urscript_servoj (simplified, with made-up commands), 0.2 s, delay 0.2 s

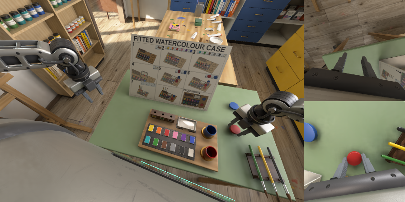R joints 87 53 -121 102 -100 59 -83, 405 -270 20, 0 0 -100, -71 -71 0, 42. L joints 67 90 -85 127 -101 76 -71, 300 360 112, 0 0 -100, 94 -34 0, 44. Torso joints 469. Base. Head 20 56. Camera 107 24 510, 53 19 -83, 34 -94 0
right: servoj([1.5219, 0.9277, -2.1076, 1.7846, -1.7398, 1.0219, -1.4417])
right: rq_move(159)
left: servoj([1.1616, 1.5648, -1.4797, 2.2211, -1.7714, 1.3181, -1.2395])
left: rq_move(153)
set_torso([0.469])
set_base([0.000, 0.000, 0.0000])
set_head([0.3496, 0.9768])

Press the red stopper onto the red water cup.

right: servoj([1.5797, 0.9494, -2.1206, 1.8656, -1.7368, 1.0575, -1.3792])
right: rq_move(182)
left: servoj([1.1624, 1.5659, -1.4789, 2.2215, -1.7701, 1.3189, -1.2406])
set_head([0.3474, 0.9760])
